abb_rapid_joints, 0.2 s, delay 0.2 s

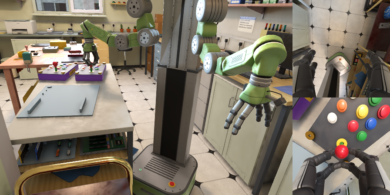R joints 89 -22 87 44 121 147 -139, 91 -584 114, 1 7 -100, -99 16 1, 26, tips 18 -20 145, 18 22 145, -18 4 139, -18 -4 139. L joints 38 -8 68 58 107 162 -149, 417 461 139, 0 0 -100, 79 -62 0, 126, tips 18 74 147, 18 -74 147, -18 -74 147, -18 74 147. Torso joints 764. Base. Camera 1109 442 494, -80 -45 -41, -50 86 3
T_ROB_R: MoveAbsJ [88.9,-22.4,86.6,44.2,121.1,147.2,-138.7], vmax, fine, tool0;
T_ROB_R: g_MoveTo 26.1;
T_ROB_R: Set_thumb [17.8,-19.7,145.2];
T_ROB_R: Set_index [18.4,22.5,145.1];
T_ROB_R: Set_middle [-18.4,4.4,138.8];
T_ROB_R: Set_ring [-18.4,-4.5,138.9];
T_ROB_L: MoveAbsJ [38.3,-7.9,67.9,57.6,107.5,162.1,-148.8], vmax, fine, tool0;
T_ROB_L: g_MoveTo 126.1;
T_ROB_L: Set_thumb [18.4,74.0,146.6];
T_ROB_L: Set_index [18.4,-74.1,146.5];
T_ROB_L: Set_middle [-18.4,-74.1,146.5];
T_ROB_L: Set_ring [-18.4,74.1,146.5];
Set_torso [764.1];
Set_base [0.0,0.0,0.0];

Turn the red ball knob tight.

T_ROB_R: MoveAbsJ [89.2,-18.8,78.3,52.6,121.5,150.7,-86.0], vmax, fine, tool0;
T_ROB_R: g_MoveTo 11.3;
T_ROB_R: Set_thumb [18.5,22.4,118.2];
T_ROB_R: Set_index [18.4,-34.0,102.1];
T_ROB_R: Set_middle [-18.4,-33.2,108.5];
T_ROB_R: Set_ring [-18.4,32.6,108.6];
T_ROB_L: MoveAbsJ [38.3,-8.7,69.8,55.9,109.2,160.3,-147.2], vmax, fine, tool0;
Set_torso [762.8];
Set_base [0.0,-0.1,0.0];
